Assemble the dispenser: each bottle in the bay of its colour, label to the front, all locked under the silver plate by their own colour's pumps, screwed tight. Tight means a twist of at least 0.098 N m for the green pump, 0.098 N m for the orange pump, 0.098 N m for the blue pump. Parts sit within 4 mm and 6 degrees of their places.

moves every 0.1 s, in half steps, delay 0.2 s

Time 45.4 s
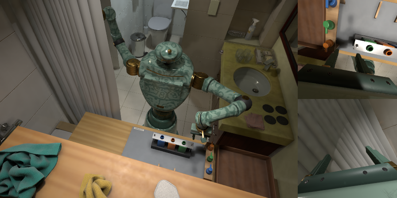C550 R398634520431485430430535562110e442712580 L590754381508600498401508509052e645705420

L577522484500434510500
L556524489500452508500
L532522492500472504500
L512516497500488502500
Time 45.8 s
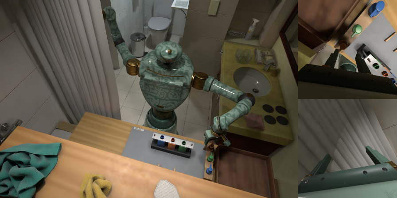C550 R398634520431485430430535562110e442712580 L604758379501600500405501470052e654711429

L504510498500496500500
L502504500
L500502500500500500500
L500500502
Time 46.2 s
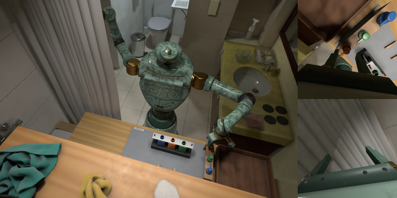C550 R398634520431485430430535562110e442712580 L606761378500600500407500464052e655712430

hold
L500498500
hold
hold
hold
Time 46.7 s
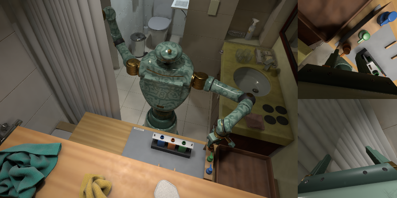C550 R398634520431485430430535562110e442712580 L606761378500600500407500464052e655712430

L500508502
L502520502
L502538502
L502548502
L500548502
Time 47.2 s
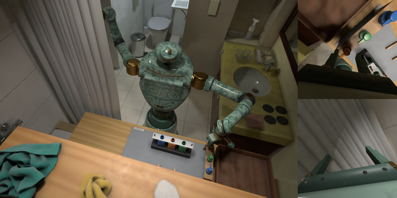C550 R398634521431485430430535562110e442712580 L606765379500600500407500464052e656713431

L500538502
L500526502
L500516500
L500510500
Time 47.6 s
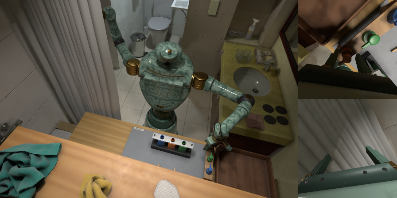C550 R398634520431485430430535562110e442712580 L606773379500600500407500464052e656716431

hold
L500500500500498500500
L500500500500498500475
hold
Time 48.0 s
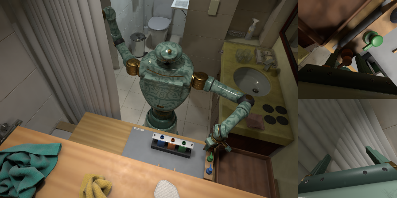C550 R398634520431485430430535562110e442712580 L606774379500600500407500464052e656716431

hold
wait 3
L500486502
L500468502
L500438500
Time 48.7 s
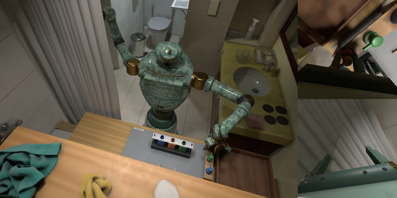C550 R398634520431485430430535562110e442712580 L606774379500600500407500463032e656716431

L502414500
L500396500
L496390500500498498500e492462490
L474398505500486498500e481460479
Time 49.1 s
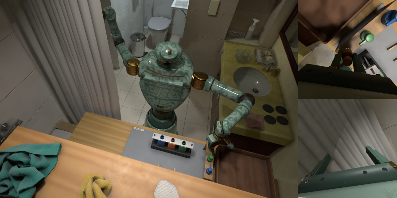C550 R398634520431485430430535562110e442712580 L606760379500600500407500463032e656712431

L450414510500472500500e469460471
L423440514500456500500
L405460517500444500500
L395478519502438500500
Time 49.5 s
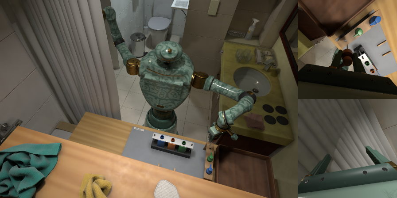C550 R398634521431485430430535562110e442712580 L599741380500600499413500451032e650704425

L393488521500436500500
L393496521500436502500
L393500519500436502500
L395504519500436502500
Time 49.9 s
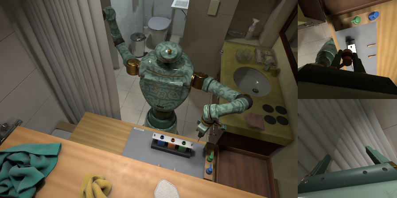C550 R398634520431485430430535562110e442712580 L577736384501600499443500418032e637702413

L397506519500438500500
L409508518500446502500
L423510514500454502500
L450512510500470502500
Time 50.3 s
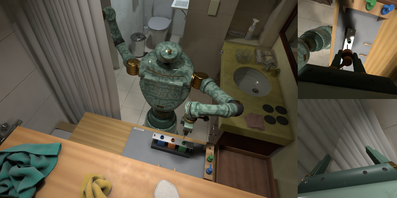C550 R398634520430485430430535562110e442712580 L555737388501600500483500401032e620704404

L474510505500484500500
L490508502500492500500
L496504500
hold
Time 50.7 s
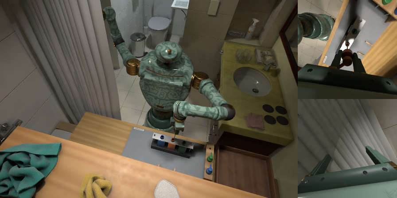C550 R397634520431485430430535562110e442712580 L546739389501600500503500400032e613706401

hold
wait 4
L502498502
hold
hold
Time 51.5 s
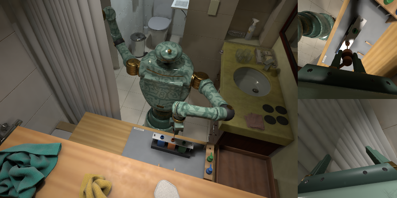C550 R397634520431485430430535562110e442712580 L546740389501600500504500400032e613706401

hold
L498512500500496500500
L498528500498490502500
L496550498498478502500
L498566498500462502500
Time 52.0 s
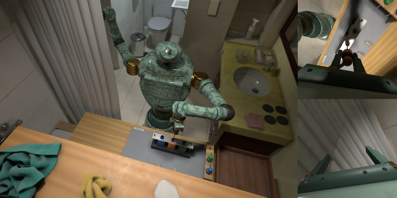C550 R397634521431485430430535562110e442712580 L546741389501600500505500400032e613709401

L498574500500446500500
L500570500500434500500
L500560500500438500500
L500548500500452500500
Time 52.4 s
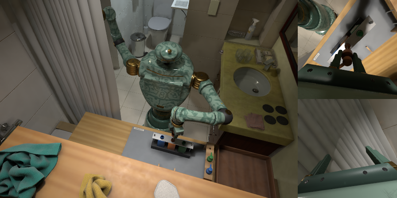C550 R398634520431485430430535562110e442712580 L545755389500600499535499406032e614720401

L500536500500472500500
L500528500500488500500
L500522500500496500500
L500518502500502502500
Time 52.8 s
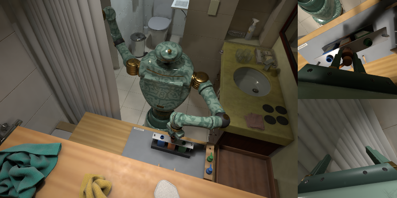C550 R397634520431485430430535562110e442712580 L545765389501600500561499421032e614727402

L500510502500520502500
L500506502500542500500
L500506500500570500500
L500506500500590500500
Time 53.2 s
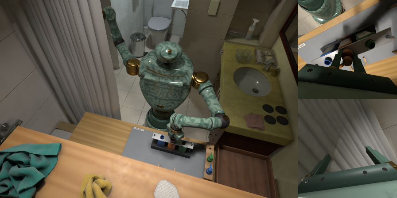C550 R398634521431485430430535562110e442712580 L545767389500600499555499416032e614728402

L500506502500604500500
L500506502500610500500
L500506502500612500500
L500506502502612500500
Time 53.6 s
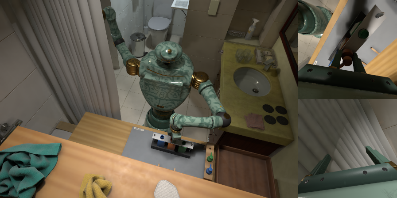C550 R398634521431485430430535562110e442712580 L545767389500600499494499400032e615723402

L500506502502612500500
L500506502500612500500
L500506502500612500500
L502506502502612500500
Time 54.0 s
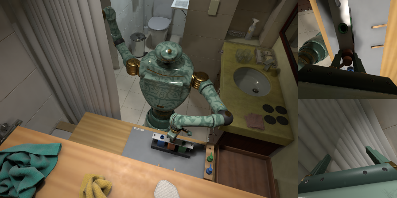C550 R398634521431485430430535562110e442712580 L545767389500600500425500434032e616718401

L502506502502612500500
L502506502500612500500
L500506502500612500500
L500506502502612500500
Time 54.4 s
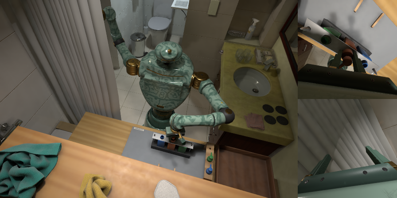C550 R397634521431485430430535562110e442712580 L545767389500600500401500517032e616713402

L502506502502612500500
L502506502502612500500
L502506502500612500500
L502506502500612500500
